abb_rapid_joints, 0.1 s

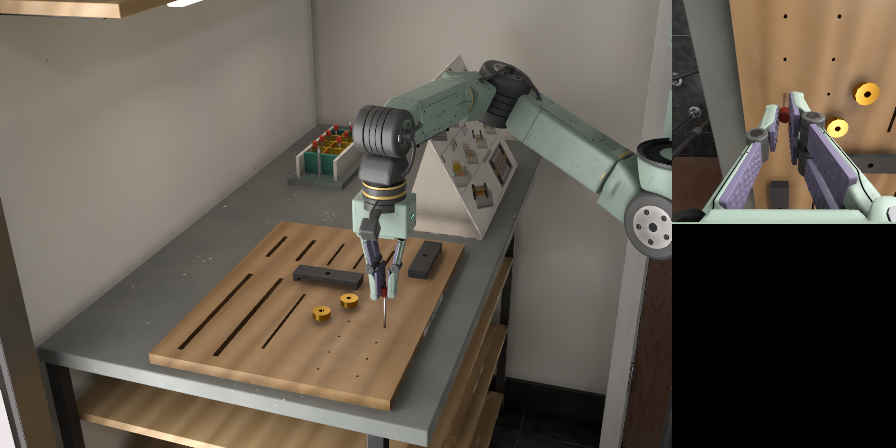R joints 49 111 -79 108 -67 93 -11, 668 72 94, 0 1 -100, 96 -29 0, 9. Torso joints 615. Base. Camera 661 1134 690, 7 -91 -42, -100 -6 -3
MoveAbsJ [49.2,110.5,-79.1,108.4,-66.8,93.0,-11.4], vmax, fine, tool0;
g_MoveTo 9.2;
Set_torso [614.7];
Set_base [0.0,0.0,0.0];

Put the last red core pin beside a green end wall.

MoveAbsJ [49.2,111.8,-77.9,107.0,-65.3,94.1,-10.2], vmax, fine, tool0;
g_MoveTo 0.3;
